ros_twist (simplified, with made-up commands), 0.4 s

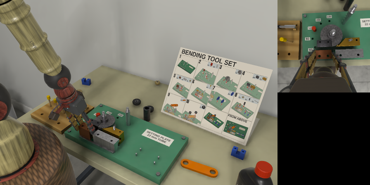R 322 85 84, 25 9 -96, 30 -95 -1, 57. Base. Camera -3 -655 754, 53 65 -55, 76 -65 -3

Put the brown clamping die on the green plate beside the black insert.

twist: {linear: {x: 0.002, y: 0.000, z: 0.015}, angular: {x: 0.00, y: 0.00, z: 0.00}}
gripper: {position: 0.048}
cmd_vel: {linear: {x: 0.000, y: 0.000}, angular: {z: 0.000}}
